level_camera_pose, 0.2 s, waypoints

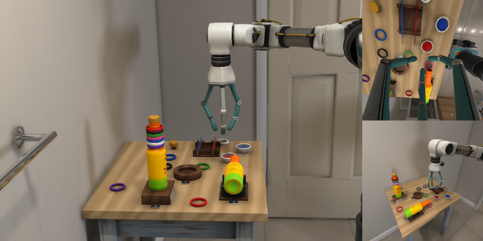R 107 510 1516, 0 100 0, 86 0 -51, 36, tips 0 -25 200, 21 12 200, -21 12 200. Camera 636, -1 30 95, 100 5 0
R527628629500600500586500449036t500500500i500500500m500500500

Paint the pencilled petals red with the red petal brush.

R525632642500600500594500465036
